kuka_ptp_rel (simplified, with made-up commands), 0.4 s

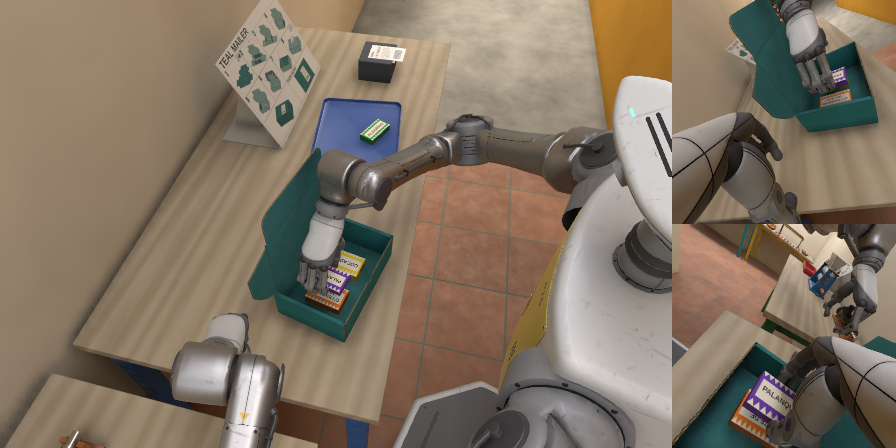R joints 44 40 -48 122 74 -73 -16, 500 -32 102, -1 -1 -100, -5 100 -1, 45, tips 13 19 134, 25 80 135, 6 81 135, -12 80 132. L joints 36 67 -44 132 64 -58 14, 533 207 138, 0 0 -100, -59 81 0, 28, tips 15 -20 122, 16 -82 124, 7 -47 80, -11 -44 71. Torso joints 714. Base. Camera 194 414 957, 33 -53 -78, -87 -50 -3

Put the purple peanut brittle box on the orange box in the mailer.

R: PTP_REL {A1 -3.24, A2 -1.57, A3 -3.01, A4 -3.76, A5 -3.41, A6 3.34, A7 -4.56}
R: GRIP(30.4)
L: PTP_REL {A1 -0.04, A2 0.03, A3 0.01, A4 -0.08, A5 0.08, A6 0.09, A7 -0.12}
L: GRIP(28.7)
